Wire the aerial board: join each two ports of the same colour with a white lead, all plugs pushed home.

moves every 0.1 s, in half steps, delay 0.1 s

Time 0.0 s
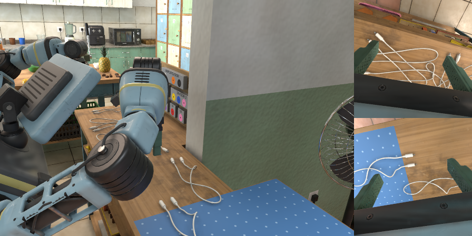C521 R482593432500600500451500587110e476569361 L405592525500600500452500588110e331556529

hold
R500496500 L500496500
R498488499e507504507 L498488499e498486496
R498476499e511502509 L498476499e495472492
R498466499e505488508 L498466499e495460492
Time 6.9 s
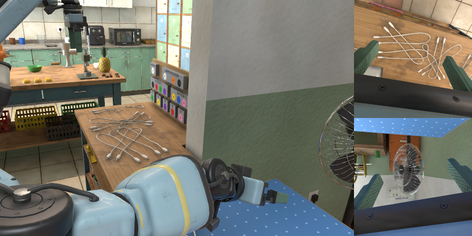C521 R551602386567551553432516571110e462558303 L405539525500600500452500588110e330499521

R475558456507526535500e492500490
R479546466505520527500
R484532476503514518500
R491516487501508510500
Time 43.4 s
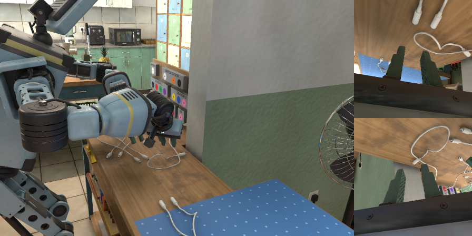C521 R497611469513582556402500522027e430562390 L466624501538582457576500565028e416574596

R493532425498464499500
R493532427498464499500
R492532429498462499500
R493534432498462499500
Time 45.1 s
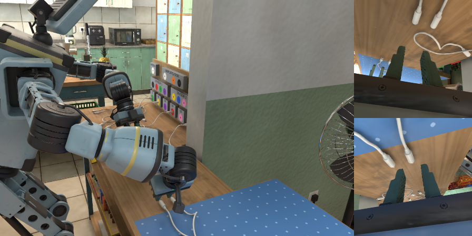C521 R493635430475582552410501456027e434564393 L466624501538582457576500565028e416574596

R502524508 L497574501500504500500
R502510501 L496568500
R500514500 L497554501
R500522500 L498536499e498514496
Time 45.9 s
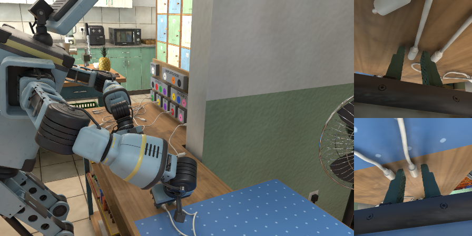C521 R493643432475582552411500455027e438565395 L465644500537582456577500563028e414585595

R500500500500500500472 L500500500500500500472
R500500500
hold
hold
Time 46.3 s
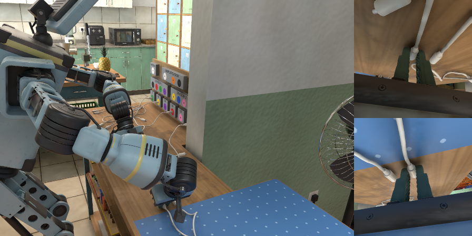C521 R493643432475582552411500455011e438565395 L465644500537582456577500563012e414585595

hold
hold
R500478507 L500480504
R499454521500502500500 L500460512
R495442546500512500500 L499446532500492500500
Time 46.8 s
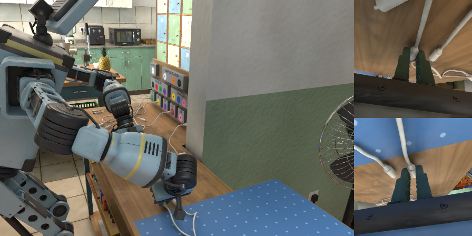C521 R494640433475582552410501456011e437565394 L465641501537582456577500563012e414584595

R492444573500524500500 L499444551500484500500
R494454588500532500500 L498452563500476500500
R494468593502536501500 L500466568500472500500e486478548
R495476598502536501500 L501476574500470500500e483482550
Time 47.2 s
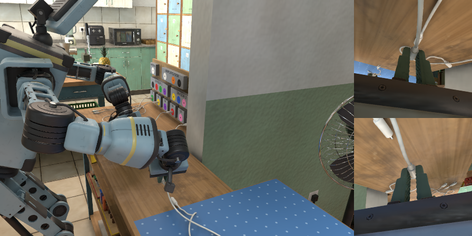C521 R492630449485582555404500473011e432563391 L464630512542582461568500573012e413579604

R495480603502536501500 L500480580500470500500e479488553
R494486607502534501500 L498486586500470500500e474494557
R494488607500532500500 L498488591500470500500e471494557
R493492606500530500500 L498492591500472500500e468494555
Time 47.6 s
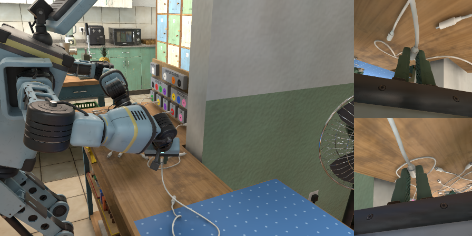C521 R491626471500582557400500499011e432563391 L464626530550582472550500587012e408576616

R493494606502530501500 L499494592500474500500
R494496605502530501500 L500496590500474500500
R494500605500530500500 L498500591502474501500
R495500606500528500500e567498559 L498500591502476501500e461494547
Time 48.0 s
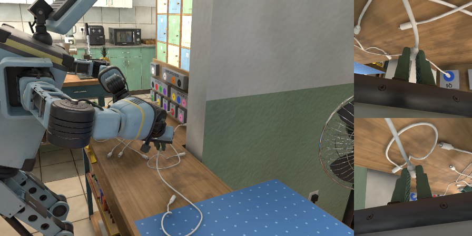C521 R489625495512582556402501521011e442563398 L464625550555582482531500595012e400575628

R495500606502528501500e571496571 L499500592500476500500e460492546
R498500605502528501500 L500500590500476500500e459494543
R496504604499528502500 L500502590500476500500e459498538
R496502604500528500500 L502504591500476500500e459498536
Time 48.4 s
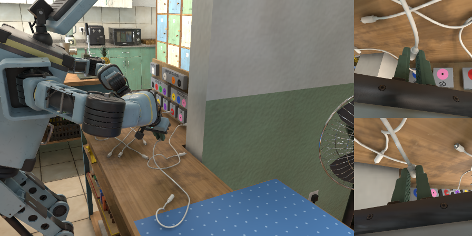C521 R488625518523582553408500540011e457563412 L464625570557582493513500599012e392574638

R496504604500530500500 L502506591500476500500e462496531
R500504606500530500500 L504504592500474500500
R501506604500530500500 L504504592500474500500
R502506603502530501500 L507506591500474500500
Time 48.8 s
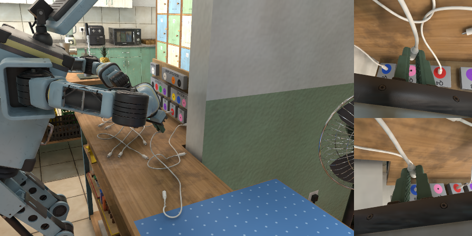C521 R488626541534582546419500559011e470566436 L465626590557582504494500600012e383574645

R504506604502530501500e519514628 L508508590500474500500
R506506603500532500500e509510628 L510508589500472500500
R509506602501534498500e498512631 L512508590500470500500
R512510602501534498500e487516631 L516508588500470500500
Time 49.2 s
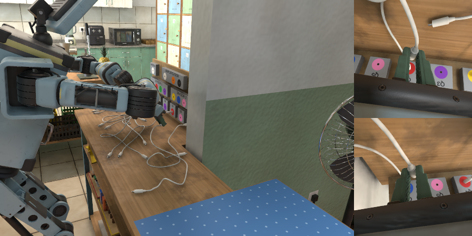C521 R489627564544582537435500576011e474569464 L467627610555582515474500596012e376574649

R516510599500534500500e474514628 L521508584500472500500
R526508599500526500500e465512620 L530508580501480498500
R534510592500518500500e461512608 L537512573501488498500
R539512569e466510578 L537510554
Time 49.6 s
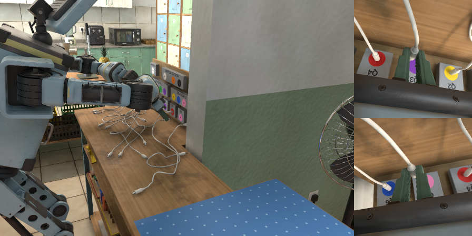C521 R493629586551582526454500589011e469572492 L472629628552582525457500590012e375574650

R536508544501502498500e476506546 L534504533
R526500519 L519500514
R510502504
L500500500
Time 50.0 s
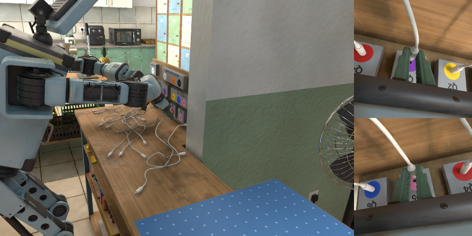C521 R499631594552582525456500590011e463574504 L478631635552582525456500590012e378575648

hold
L502500501499500502500
R513502499499498502500 L511502509
R522502499 L520504517498502503500
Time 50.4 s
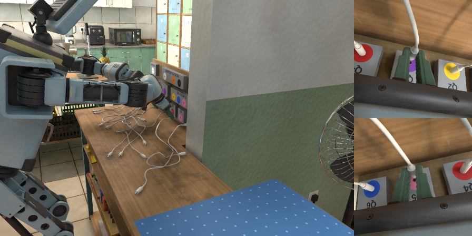C521 R499631594552582525456500590011e464574504 L478631635551582525456500590012e378575648

R522502502 L521504515
R517500506 L519500512
R514500508 L515500507
R512500507 L512500507
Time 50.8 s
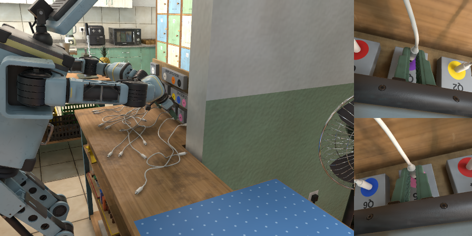C521 R504631595551582525455500590011e463574505 L483631638550583524457500590012e381575646

R515500507 L515500507
R516500508 L516500508
R518500509 L519500507
R523500512 L524500510
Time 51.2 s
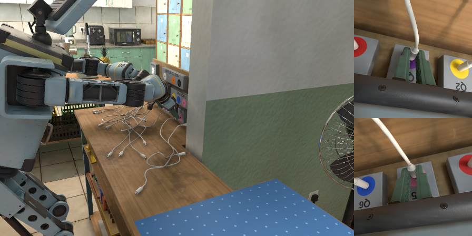C521 R506631596551583525456500590011e461575508 L485631639550583524456500590012e383575645

R526500511 L526500511
R528500513 L528502513
L522500509
L520500510
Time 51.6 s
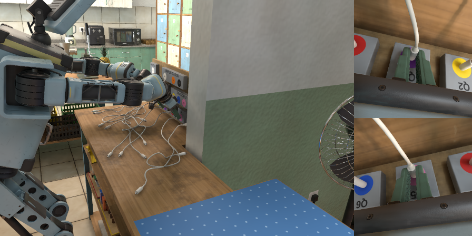C521 R507631597550583524456501590011e459575510 L486632640549584524456500590012e385576643

R507500504 L510500504e494492506
R497500498 L497500498
R495500497 L495500497
R495498497
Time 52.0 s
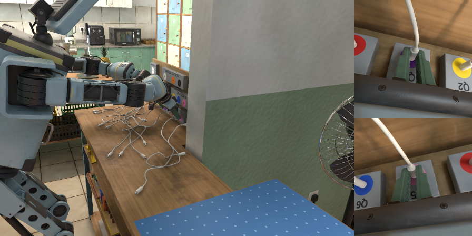C521 R507631597551582525455500590011e461575508 L486632640550583524456500590012e384574644

hold
hold
R495498497499500502517 L497498498502500501516
hold
R497498498 L497498498500500500500
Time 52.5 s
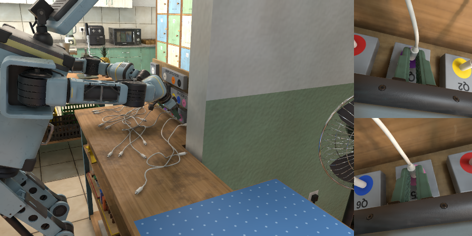C521 R507631596551582526455500589015e461575508 L486632640550583524456500590016e384575644

hold
R497496501 L493492496500502500500
R489484495 L481474488500504500500
R481470488e514478481 L471462482500510500500
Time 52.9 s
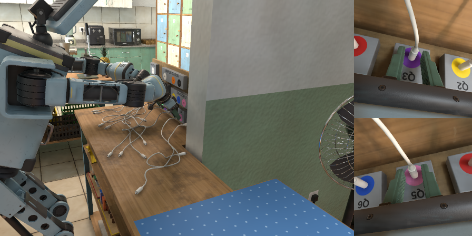C521 R506631596551582525455500589028e461575507 L485631639551583524457500590028e383574645

R474460481e519472474 L470468476500524500500
R472458478e520474468 L471476475500534500500
R470460476e519476469 L473484476500536500500
R469460474 L475488475500536500500
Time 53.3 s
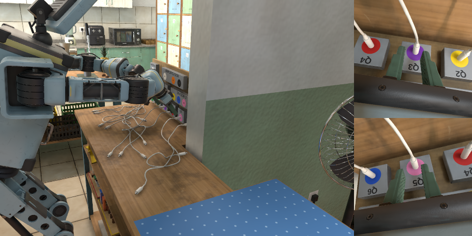C521 R501623592551582526455500589028e465570502 L479624634554583516472500596028e376571650

R470458472 L475492475500536500500
R470460469 L474496474500536500500
R470464469 L475502472500536500500
R471464468 L476504473498536499500
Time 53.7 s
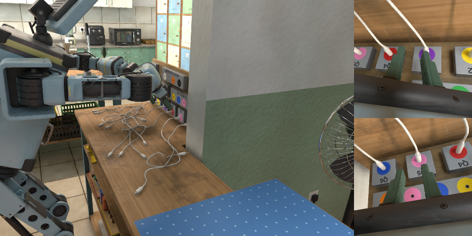C521 R494614586551582526455500589028e469565495 L473622629557582501499499600028e369570653

R472464466500502500500 L475506475498536499500e478496510
R470466465 L475508475500536500500
R470466465500500500500e508476472 L477510476500536500500
R470466465e507474469 L478514475500536500500
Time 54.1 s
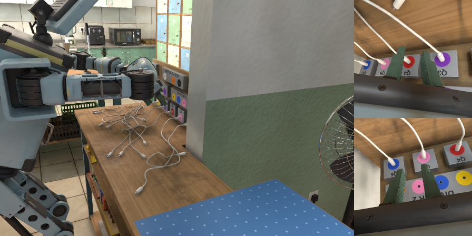C521 R488606579551582525456500590028e471561488 L468623623555582486526500597028e364570655

R471468463 L481516478500536500500
R471468463 L479520480500536500500
R471468463 L481524481500536500500
R474472467 L485532486500528500500
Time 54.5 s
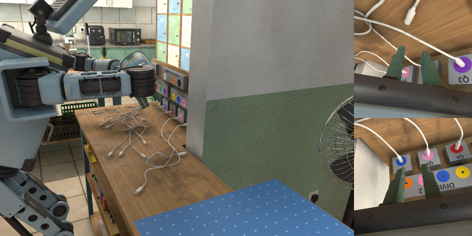C521 R481599571551582526455500590028e473556482 L463627618549582471551500586028e362572656

R480478476 L489542488500516500500
R489488484 L493534493500508500500
R494496494 L497518498
hold
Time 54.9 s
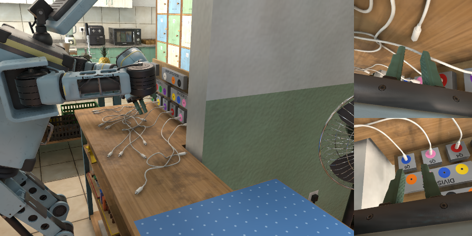C521 R477594565551582526456500590028e473554477 L460634616545582464563500578028e362576655

R500500500
hold
L500510500
L499526502500502500500
L499538502
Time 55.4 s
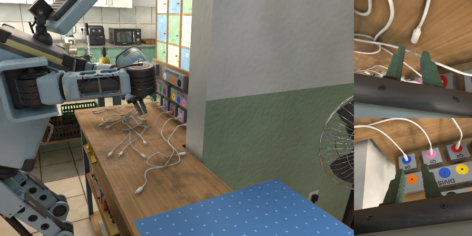C521 R477594565551582525456500590028e473554477 L460636616545582464563500578028e362577655

L500534500
L500526500e504506498
L502516501e503500499
L500508500
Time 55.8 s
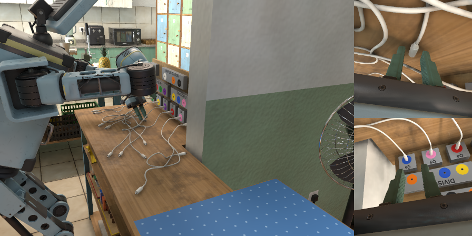C521 R477594565551582525456500590028e473554477 L460643616544582464564500577028e363580654

hold
L500500500500500500472
hold
hold
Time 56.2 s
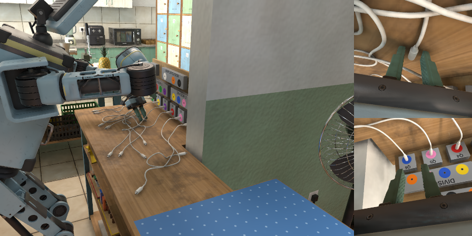C521 R477594565551582525456500590028e473554477 L460644616544582464564500577024e363580654

hold
hold
hold
L488484511
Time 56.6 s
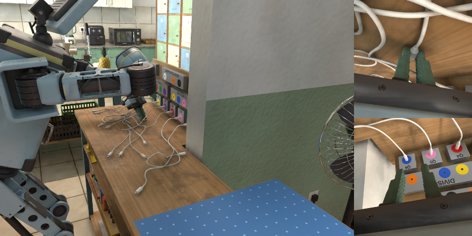C521 R477594565551582525456500590028e473554478 L460644616544582464564500577012e363580654

L477466526
L477446537500492500500
L485436543500480500500
L504438535500472500500
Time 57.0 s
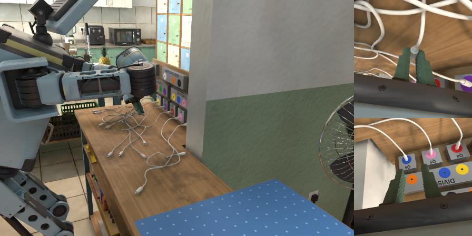C521 R477594565551582525456500590028e473554478 L456635622546582466560499580012e358577656

L519448522500468500500
L533454511500464500500e517474499
L538458503500464500500e527474495
L542462493500466500500
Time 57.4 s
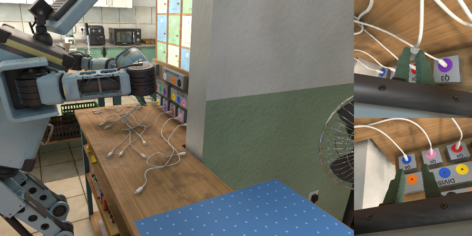C521 R477594565551582525456500590028e473554477 L461624626553582478538500592012e356571658

L541466488500464500500
L542468482500464500500
L542470474500464500500
L538472469500464500500
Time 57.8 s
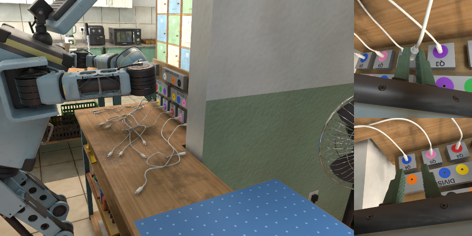C521 R477594565551582525456500590028e473554477 L470616623557582493513500599012e365568655

L535474467498464499500
L531476465498464499500
L527480465500464500500e554484470
L524484465500464500500
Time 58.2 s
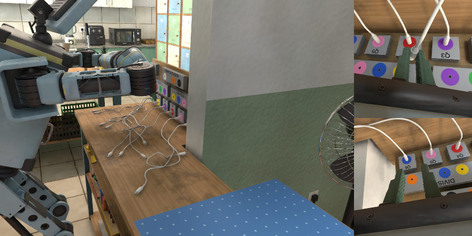C521 R477594565551582525456500590028e473554477 L477611616557582508486500599012e377566650

L525486468500464500500
L530490471500466500500
L537492478500468500500
L543498492500480500500
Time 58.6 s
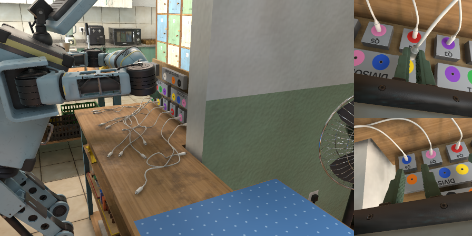C521 R477594565551582525456500590028e473554478 L484608609553582523461500592012e389563642

L543502503
L526504507
hold
hold
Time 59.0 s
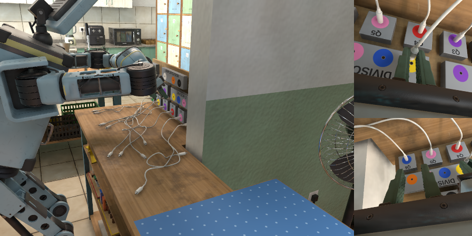C521 R477594565551582525456500590028e473554477 L491609610551582526455500589012e396564635

hold
L509502513
L517502522499502502500
L519502519
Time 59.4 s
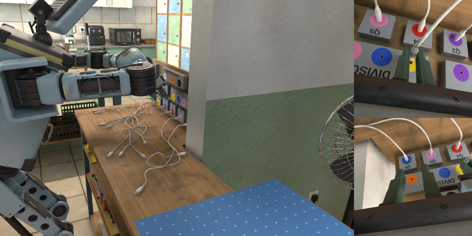C521 R477594565551582525456500590028e473554477 L492609611551582526456500590012e396564635

L517500511
L515500507e506494494
L513500506
L515500507
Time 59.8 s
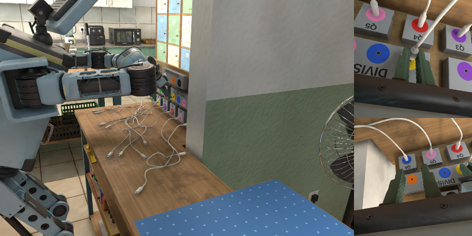C521 R477594565551582525456500590028e473554477 L495609614551582525456500590012e397564634

L517498506
L518498509
L521498511
L525500513
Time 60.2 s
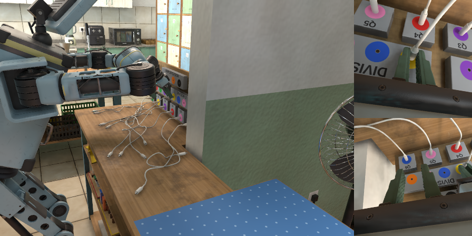C521 R476594565551582525456500590028e473554478 L497609615550583525456500590012e399564632

L526500511
hold
L520500510
L508500505
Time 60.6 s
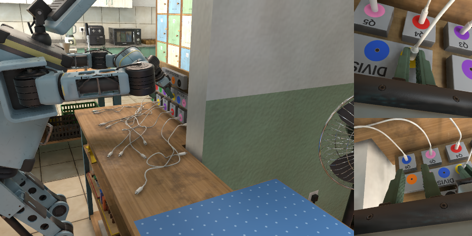C521 R476594565552582525456500590028e473554478 L498609615549584524456499590012e400564630

L497498498
L495498497
hold
hold
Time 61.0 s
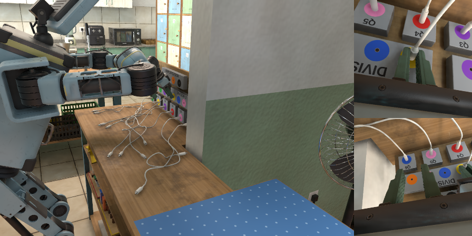C521 R477594565551582525456500590028e473554477 L498609615551582525456500590012e399564632

hold
L508498503
L516498508
L523500512
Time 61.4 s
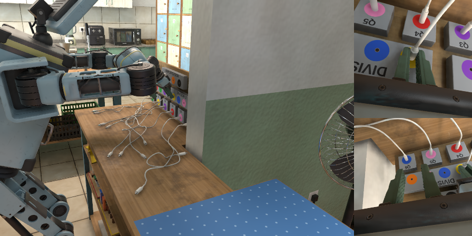C521 R477594565551582525456500590028e473554478 L498609615550583525456500590012e399564632

L526500514
L529500514
L528498513
hold
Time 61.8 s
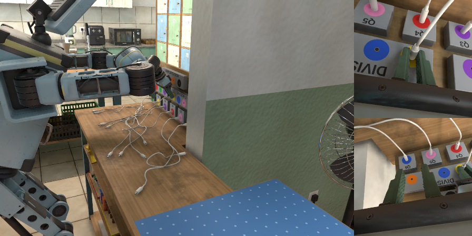C521 R476594565552582525456500590028e473554478 L499609616549584524456499590013e401564630

L518498509
L508498503
L497498498e486494515
L493498496
